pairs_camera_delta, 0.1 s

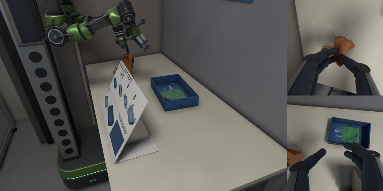R 0 -278 1059, 50 64 58, 45 39 -81, 42, tips 0 -30 145, 12 29 147, -12 29 146. L -118 -291 1291, 18 52 83, 13 83 -55, 0, tips 0 10 145, 12 -4 146, -12 -5 146. Base. Camera 625, -4 -85 -53

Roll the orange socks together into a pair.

R: position x=+0 y=+0 z=+0 grip=+1 thumb thumb_x=+0 thumb_y=+0 thumb_z=+0 index index_x=+0 index_y=+0 index_z=+0 middle middle_x=+0 middle_y=+1 middle_z=+0 | L: position x=+6 y=+43 z=-6 rotation rx=-0.9 ry=+1.1 rz=+3.9 thumb thumb_x=+0 thumb_y=-14 thumb_z=-6 index index_x=+0 index_y=+11 index_z=-5 middle middle_x=+0 middle_y=+11 middle_z=-6 | base forward=+0 left=+0 turn_left=+0.0
